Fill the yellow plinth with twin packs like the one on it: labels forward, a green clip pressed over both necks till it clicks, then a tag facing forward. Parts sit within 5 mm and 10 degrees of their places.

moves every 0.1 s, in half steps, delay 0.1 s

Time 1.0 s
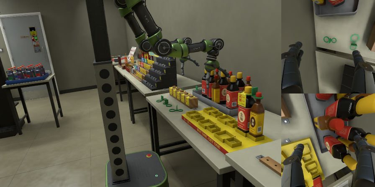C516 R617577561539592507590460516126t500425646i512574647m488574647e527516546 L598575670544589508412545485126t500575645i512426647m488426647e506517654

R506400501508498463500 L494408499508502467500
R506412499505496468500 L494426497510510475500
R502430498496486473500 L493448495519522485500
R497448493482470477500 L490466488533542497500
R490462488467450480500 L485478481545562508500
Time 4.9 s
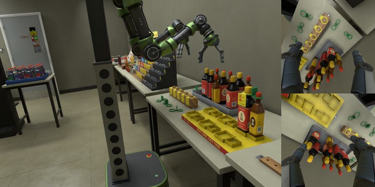C516 R603543551500600500422500562110t500435646i512563647m488563647e512521544 L582542649500600500569500573126t500575645i512426647m488426647e492521645

R593554491500592500500t500511500i500489500m500489500
R601558489498602500500t500512500i500488500m500488500
R603560489498604500500t500511500i500489500m500489500
R597556488498598498500t500511500i500489500m500489500
R585548490498586498500t500512500i500488500m500488500
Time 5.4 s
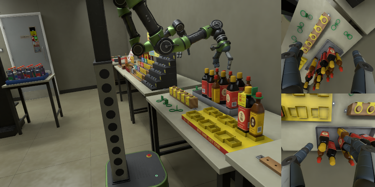C516 R621554548499600501471499596077t500452646i512547647m488547647e533513548 L583542649500600500569500573126t500575645i512426647m488426647e492521645

R562536490498566498500t500501500i500499500m500499500
R542524493498546498500t500511498i500492499m500492499
Rt500504500i500497500m500497500
R506504499500512500500t500505500i500495500m500495500
Rt500511498i500491499m500491499
